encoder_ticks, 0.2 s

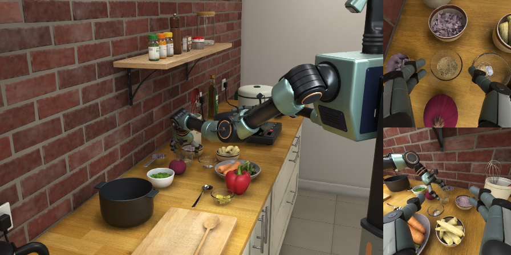R joints 44 -13 47 71 -63 6, 698 110 1128, 31 94 -14, 95 -32 0, 86, tips 0 -52 145, 12 51 147, -12 51 147. L joints 45 19 44 40 -66 31, 734 360 980, 51 -29 -81, -61 -79 -10, 83, tips 0 51 146, 12 -49 147, -12 -49 147. Torso joints 840. Camera -860 1005 1615, 88 -37 -29, -40 -92 -2
2549,1899,2579,2856,1330,2111,86,0,-52,145,12,51,147,-12,51,147,2561,2269,2551,2499,1303,2402,83,0,51,146,12,-49,147,-12,-49,147,840

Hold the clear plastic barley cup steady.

2547,1898,2589,2852,1327,2120,86,0,-52,145,12,51,147,-12,51,147,2583,2259,2500,2494,1329,2382,83,0,51,146,12,-50,147,-12,-50,147,836
